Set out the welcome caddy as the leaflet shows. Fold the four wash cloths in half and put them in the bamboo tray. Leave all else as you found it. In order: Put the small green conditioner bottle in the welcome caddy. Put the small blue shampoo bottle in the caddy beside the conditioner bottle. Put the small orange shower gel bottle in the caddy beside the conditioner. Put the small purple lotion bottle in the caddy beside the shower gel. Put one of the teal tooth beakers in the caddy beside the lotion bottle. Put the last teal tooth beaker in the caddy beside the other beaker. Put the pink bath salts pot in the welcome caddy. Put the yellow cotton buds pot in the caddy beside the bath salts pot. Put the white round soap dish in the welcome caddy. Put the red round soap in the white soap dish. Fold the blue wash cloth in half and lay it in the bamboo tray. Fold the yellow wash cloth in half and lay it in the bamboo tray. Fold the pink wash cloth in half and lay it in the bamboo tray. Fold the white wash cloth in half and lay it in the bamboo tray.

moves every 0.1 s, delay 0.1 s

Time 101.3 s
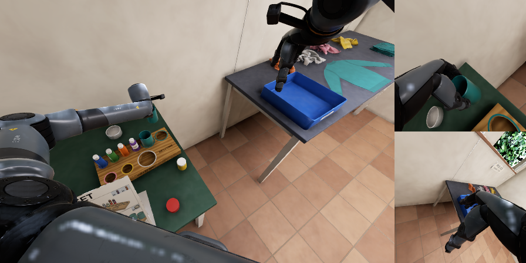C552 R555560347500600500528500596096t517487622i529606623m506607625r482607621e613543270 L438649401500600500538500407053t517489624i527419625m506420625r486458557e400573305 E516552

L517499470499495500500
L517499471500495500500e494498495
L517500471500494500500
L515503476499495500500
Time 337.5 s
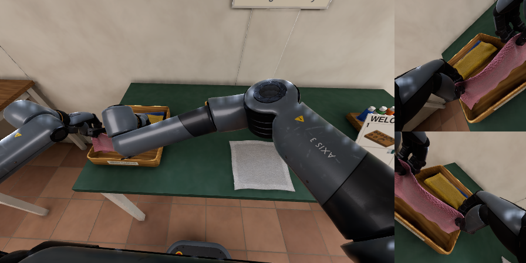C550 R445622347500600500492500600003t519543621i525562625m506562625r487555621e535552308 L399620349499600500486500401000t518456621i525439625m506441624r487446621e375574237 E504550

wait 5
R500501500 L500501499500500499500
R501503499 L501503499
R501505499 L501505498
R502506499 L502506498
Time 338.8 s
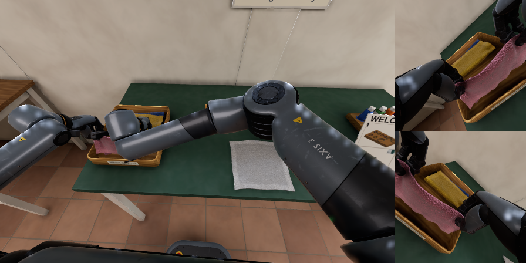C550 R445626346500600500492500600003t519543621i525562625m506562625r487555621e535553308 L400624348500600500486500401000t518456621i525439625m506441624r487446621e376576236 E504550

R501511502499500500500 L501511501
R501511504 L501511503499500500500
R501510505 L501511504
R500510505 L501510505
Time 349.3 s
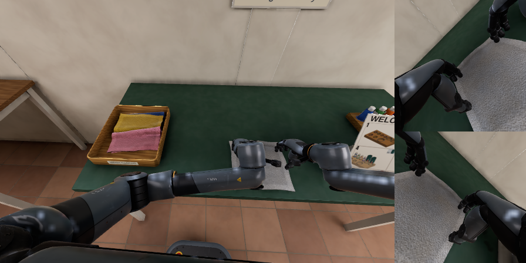C550 R592648336499600500493500600067t516505624i527588625m506589625r484589621e626542252 L547646338499600500485500401067t516495623i527411624m506411624r484411621e456608289 E504550

hold
hold
R500503499 L500503500501499499500
R499506499501500499500 L500507500
R499508499 L500509500
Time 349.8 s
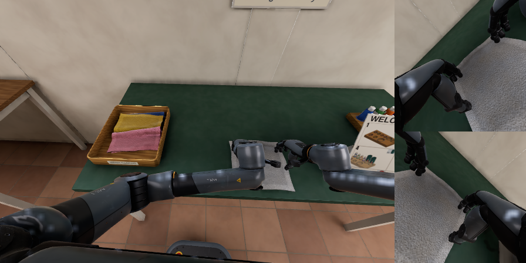C550 R592649336499600501493499600067t516505624i527588625m506589625r484589621e626543252 L547647338500600501486501401067t516495623i527411624m506411624r484411621e456609288 E504550

R499507500 L500508501
R499507500 L500507501
R500506500 L500506501
R500506499 L500506500
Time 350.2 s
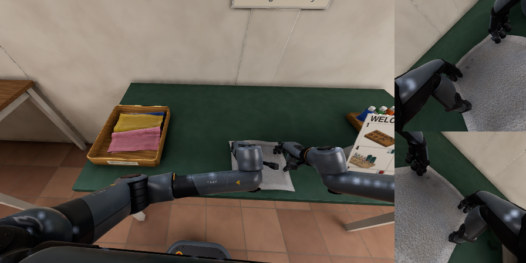C550 R592652336500600501493499600067t516505624i527588625m506589625r484589621e626545253 L547650338500600501486501401067t516495623i527411624m506411624r484411621e456609288 E504550

R500505499 L500505500
R499504500 L500504501
R499503500 L500503501
R500502500
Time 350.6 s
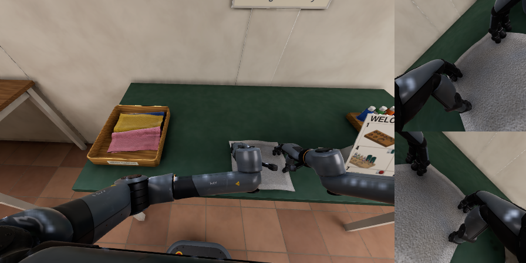C550 R592654336500600501493499600067t516504624i527588625m506589625r484589621e626546253 L547653338500600501486501401067t516495623i527411624m506412624r484411621e456609288 E504550

R500503499 L500502500t501500500
Rt501500500
Li500500501m500499501
hold
R500502500
hold
L500503501
Rt501502500i500498500m500498500r500498500 L500503501499500500500t501498500m500501500r500502500
Rt501504500i500497500r501494500 Lt501495501i500499500r500505500
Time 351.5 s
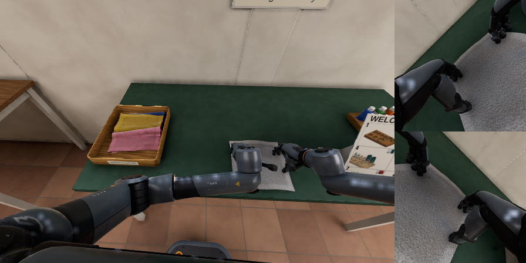C550 R592654336500600501493499600067t516505624i527588625m506589625r484588621e627547254 L547653339501600501486501401067t516495623i527412625m506412625r484411621e456609288 E504550

Rt501513500i499492500m500496500 Lt501488500i500503500m500503500
Rt502522499i499488500m500493499r500496500 Lt501481499i500507500m500505499
Rt502525498i499487499m500492499r500497500 Lt501476497i499511499m500507499
Rt502521497i499489499m500492499r500495500 Lt502475496i499515499m500511499r500504500
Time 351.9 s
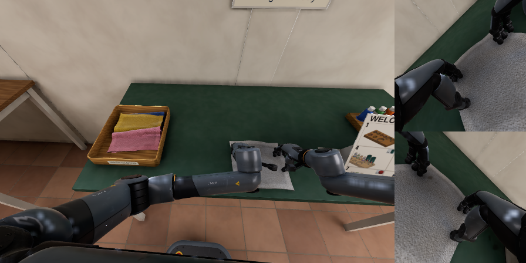C550 R592654336500600501493499600046t517518624i526578624m506583624r484582621e627546254 L547653339501600501486501401048t517480623i527417625m506415624r484416621e456609288 E504550

Rt501512498i499492499m500492500r501491500 Lt501486498m500510500r501507500
Rt500504499i500497500m500495500r501493500 Lt500496499i500507499m500507500
Rt500495501i500503500m500499500r500499500 Lt499509502i500501500m500501500r500501500
Rt499487502i501509501m500504501r499506500 Lt499519503i500496500m500496501r500497500
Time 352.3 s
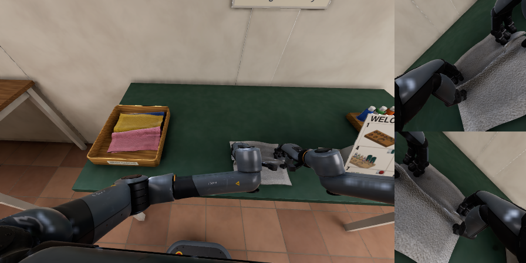C550 R592654336500600501493499600031t517526622i526572624m506577624r485574621e626547253 L547653339501600501486501401028t518468621i526424624m506422624r485422621e456609287 E504550

Rt499485502i501510501m500505501r499508500 Lt499520502i501494500m500495500r500495500
R500502499499500500500t499484501i501509501m500505501 Lt499518501i501494500m500495501r500497500
Rt499485500i501506500m500504500 Lt500515500i501494500
Rt500487500i500505500m500504500 Lt500512500m500496501
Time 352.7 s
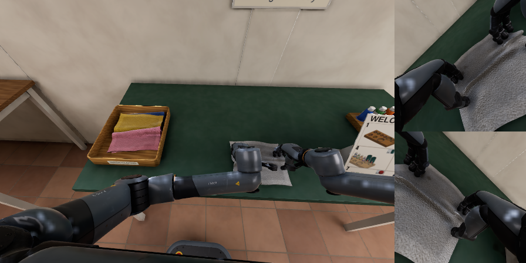C550 R592654336500600501493499600049t517516624i527581625m506581625r484582621e627547254 L547653339501600501486501401050t517486623i527419624m506419624r484418621e456609288 E504550

Rt500489500 Lt500509500i500496500
Lm500496501
Lm500495501
Rt500499500i500501500m500501500r500497500 Lt500499500i500500501m500499500r500503500
Rt501513499i500494500m500497500r500496500 Lt500487500i500506500m500503500r501506500
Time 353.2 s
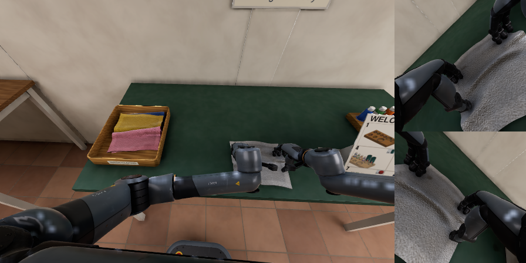C550 R592654336500600501493499600059t517509624i527584625m506584624r484582621e626546254 L547653339501600501486501401059t517493623i527417625m506419624r484418621e456609288 E504550

Rt502526497i499486499m500493499 Lt501475498i499513499m500506499
Rt503536492i498481497m500489498r500498500 Lt502465494i499519497m500510498
Rt502531492i499482497m500488498r500495500 Lt502472493i499517497m500512498r500505500
Rt501515496m500489499r501490500 Lt501487496m500510499r501509500
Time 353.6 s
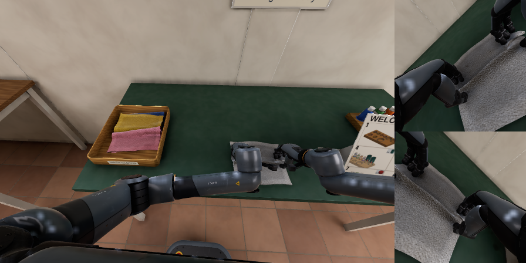C550 R592654336500600501493499600020t519536620i526569623m506576623r485578621e626546254 L547653339501600501486501401022t518467621i526430623m506426623r485424621e456609288 E504550

Rt499497502i500496500r501489500 Lt500502501i500505500m500507500r501510500
Rt499492504i500499501m500494501r501491500 Lt499508504i500502501m500505501r501509500
Rt499492503i500501500m500497500r500496500 Lt499508503i500500501m500502501r500504500
Rt499489503i500505501m500502501r500503500 Lt499511503i500496501m500497501r500497500
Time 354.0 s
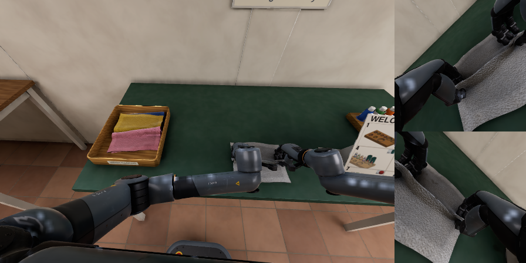C550 R592654336500600501493499600014t518536621i525565623m506569624r486566621e626547254 L547653339501600501486501401015t518466621i525435624m506433624r486435621e456609287 E504550

Rt499484502i501509501m500506500r499509500 Lt499515502i501491501m500492501r499490500
Rt499483502i501510501m500507501r499509500 Lt499515502i501489501m500491501r499489500
Rt499484502i501509501m500507501 Lt500513501i501489501m500491501
Rt499487501i501507501m500506501 Lt500510501i501491501m500493501
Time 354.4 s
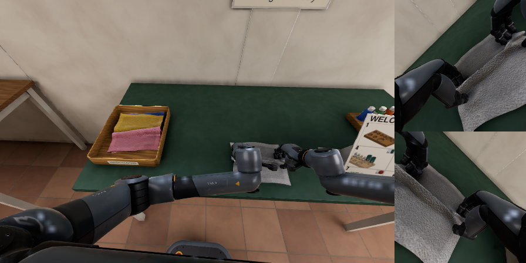C550 R592654336500600501493499600035t517522623i526574624m506574624r485575621e627547254 L547653339501600501486501401036t517479623i526427624m506427624r485424621e456609288 E504550

Rt500489501i501506501 Lt500509501m500494501
Rm500504501 Li501494500
Rt500492500 Lt500506500m500495500
Rt500502500i500499500m500501500r500496500 Lt500496500i500501500m500499500r501506500
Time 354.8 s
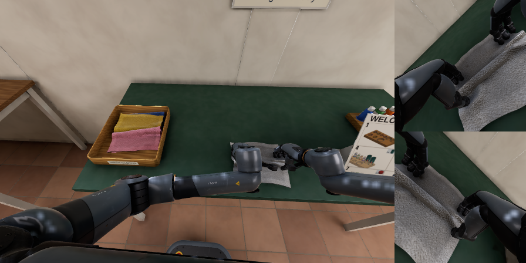C550 R592654336500600501493499600045t517516623i526578625m506577625r485576621e627546254 L547653339501600501486501401045t517484624i526422625m506423624r485423621e456609288 E504550

Rt500512499i499493499m500497499r500495500 Lt501488499i499507500m500503500
Rt501522496i499488498m500494499 Lt501478495i499513498m500506499
Rt502528493i499484497m500492498 Lt503468491i499518496m500509498
Rt503527492i499485497m500491498r500497500 Lt502474491i499516496m500510498r500502500
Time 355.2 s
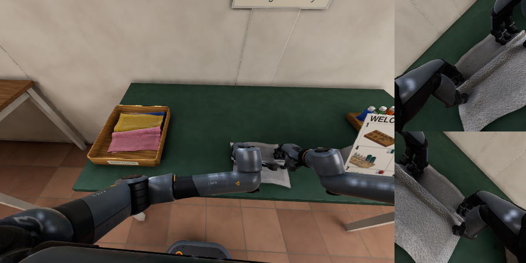C550 R592654336500600501493499600019t517534621i525568623m506573624r485571621e626546254 L547653339501600501486501401017t518464620i525433623m506428623r485429621e456609288 E504550

Rt501512497i499491498m500492499r500495500 Lt501490497i499509498r500504500
Rt500499502i500497500m500495500r500494500 Lt499503502i500503500m500504500r500505500
Rt499496502i500498500 Lt499506504i500502501r500504500
Rt499493502i500499500m500499500r500499500 Lt499508504i500500501m500501501r500501500
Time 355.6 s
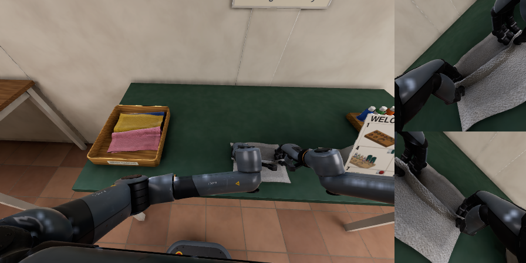C550 R592654336500600501493499600007t518542619i525564623m506567623r486566621e626547254 L547653339501600501486501401006t518457618i525436623m506433623r486434621e456609287 E504550

Rt499488503i500503501m500502501r500503500 Lt499513504i500497501m500499501r500498500
Rt499485503i500506501m500503501r500505500 Lt499515503i501494501m500497501r500496500
Rt499486503m500504502 Lt499513502i501493501m500497501r500496500
Rt499488502i501506501 Lt499511501i501493501m500497501
